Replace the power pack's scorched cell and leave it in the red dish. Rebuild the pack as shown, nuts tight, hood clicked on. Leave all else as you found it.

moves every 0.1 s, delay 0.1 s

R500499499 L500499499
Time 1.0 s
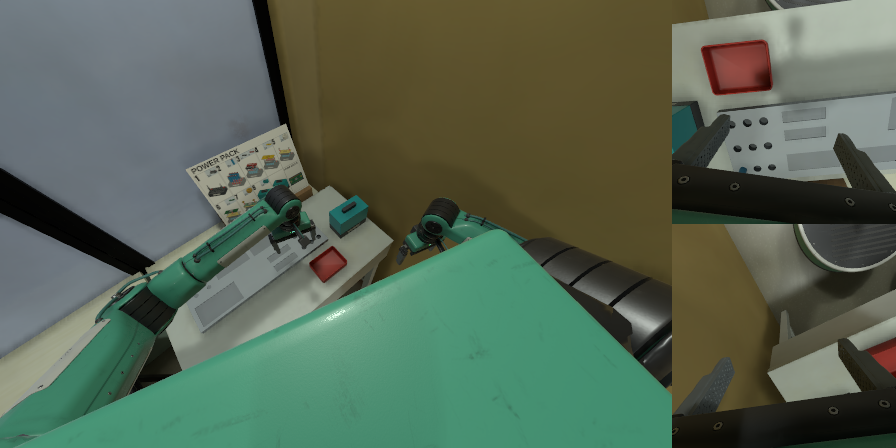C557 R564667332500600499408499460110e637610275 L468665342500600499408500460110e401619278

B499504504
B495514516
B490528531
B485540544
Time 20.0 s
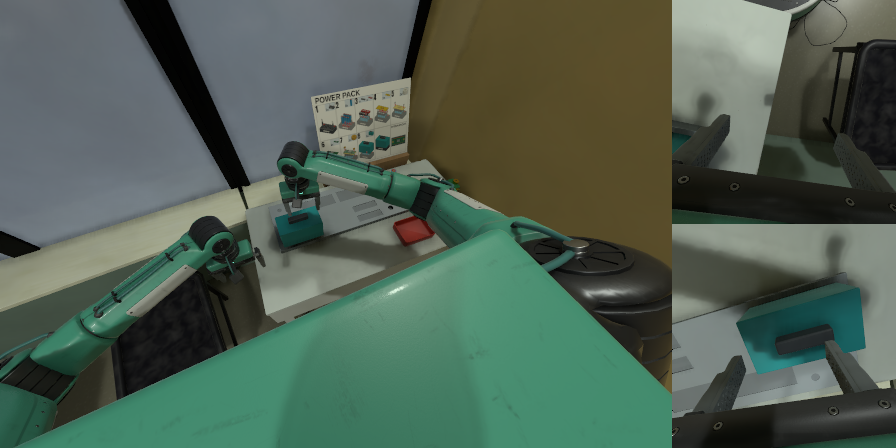C557 R479648368500600500402500482085e568610345 L430665318500600499408500460110e370615248

R563486518499529500500e551493494
R563490519499530500500
R563494518500530500500
R564497518500530500500
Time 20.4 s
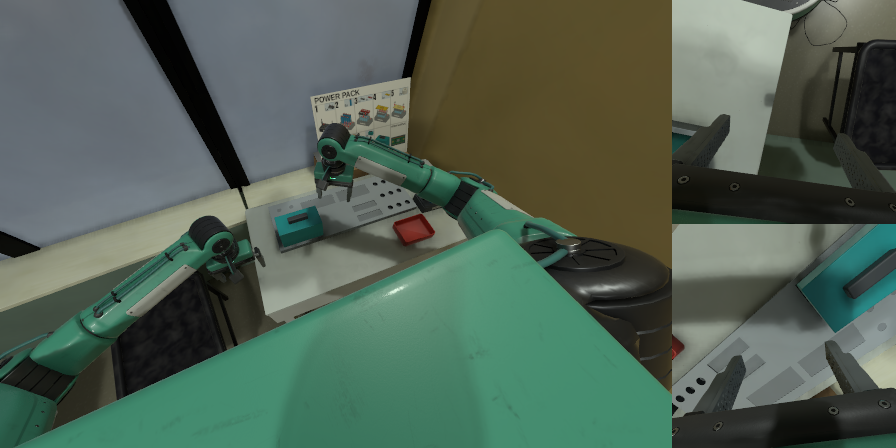C557 R509644377500600500405500532085e590607341 L430665318500600499408500460110e370615248

R564499518500529500500
R564500519500529500500
R563501519500530500500e540485482
R563503518500530499500e538483482
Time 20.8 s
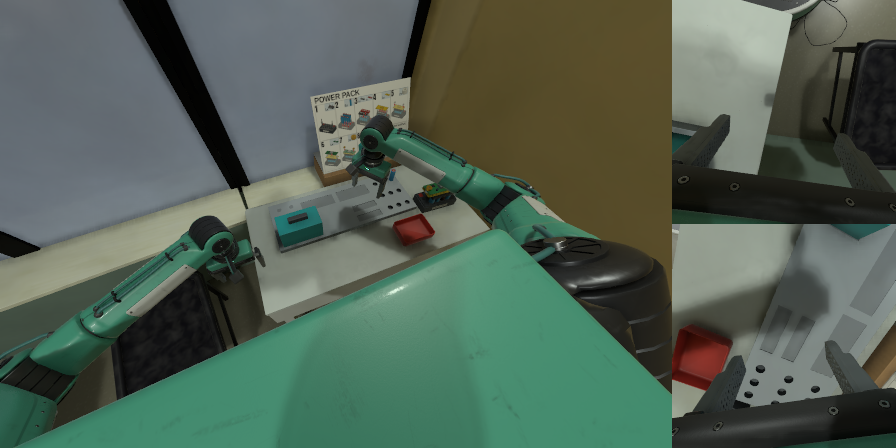C557 R533644385499600500425500566085e610603332 L430665318500600499408500460110e370615248

R563504518500529499500
R563505518501529500500
R563506518501530500500
R562508518500530500500
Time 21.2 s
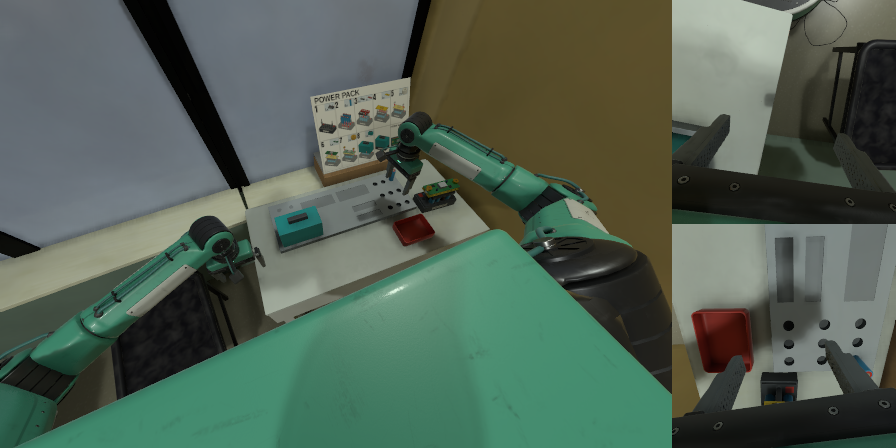C557 R561647393500600500461500592085e624595324 L430665318500600499408500460110e370615248

R560510518500528500500
R559513517500527499500
R549514514500523499500
R533515509501516500500
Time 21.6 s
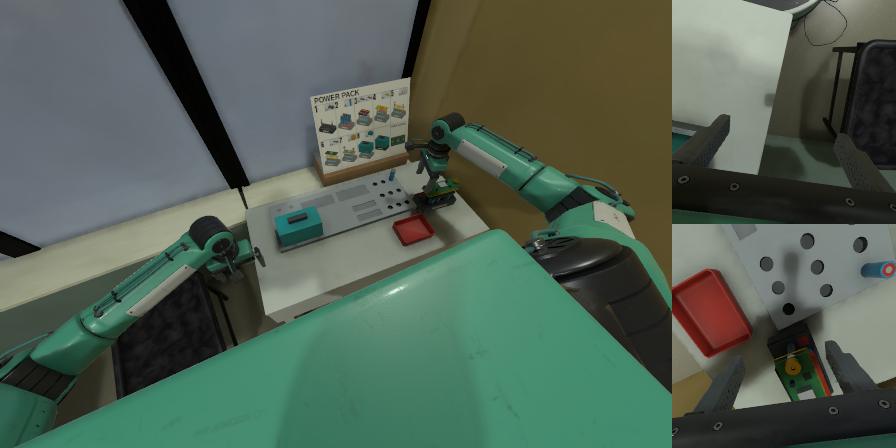C557 R587654401499600499503501600085e630592319 L430665318500600499408500460110e369615248

R518512504501509500500
R507505501
hold
hold
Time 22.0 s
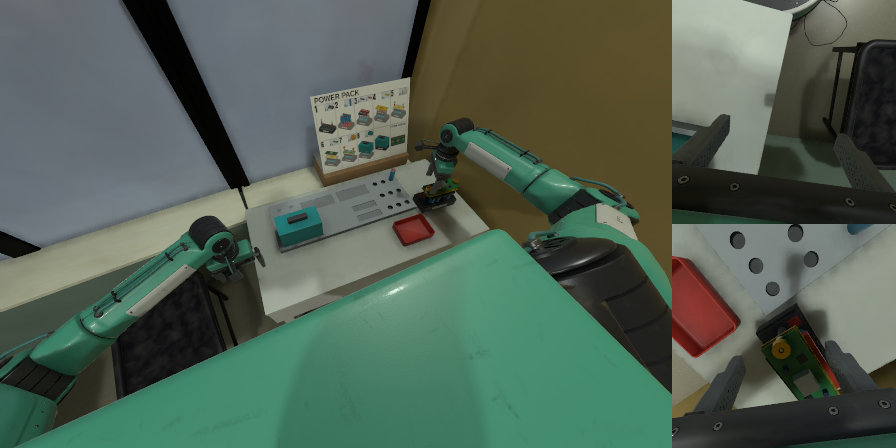C557 R590656402499600500508500600085e630592318 L430665318500600499408500460110e370615248

hold
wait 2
R498498498
hold
hold
